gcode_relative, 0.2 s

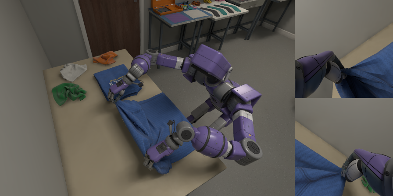R 698 -198 938, 26 0 -97, 97 1 26, 0, tips 15 46 121, 19 58 125, 5 59 126, -13 53 122. L 697 225 938, 26 1 -97, -97 0 -26, 0, tips 14 -46 121, 16 -61 126, 3 -57 124, -13 -53 122. Base. Camera 871 489 1697, -34 -59 -73, -88 48 2

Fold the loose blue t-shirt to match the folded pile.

M100 (base) 13.8 0.0 -0.1
